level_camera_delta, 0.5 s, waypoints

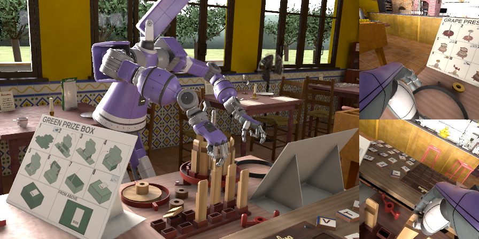R 138 389 1128, 13 99 11, 64 0 -77, 2, tips 15 39 124, 25 55 125, 5 56 125, -10 34 65. L 377 482 1726, -5 82 -57, -100 0 9, 68, tips 15 -5 125, 24 -88 125, 6 -88 125, -10 -41 65. Base. Camera 616, 1 22 98, 100 -3 0

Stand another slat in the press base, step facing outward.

R443480657501445500498t507540477i495481491m500479488r500500500 L500500500500500500501t500500500i500500500m500499500r500500500 B500500500
